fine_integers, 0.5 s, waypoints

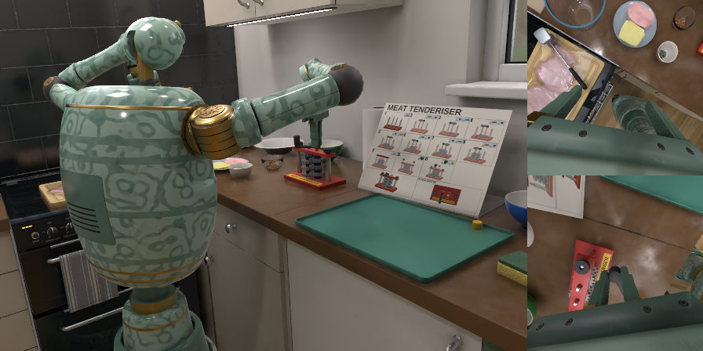R 517 -211 160, 0 0 -100, -98 -20 0, 21. L 336 330 284, 29 0 -96, 0 -100 0, 110. Base. Camera -626 -937 446, 74 61 -27, 62 -78 -6
51700,-21120,16031,-24342,19833,26,2068,33606,33009,28405,31064,3,4665,11000,0,0,0

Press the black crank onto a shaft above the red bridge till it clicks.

57807,-15216,16310,-28663,12722,66,1078,33599,33019,28402,31055,2,4663,11000,3,-1,3
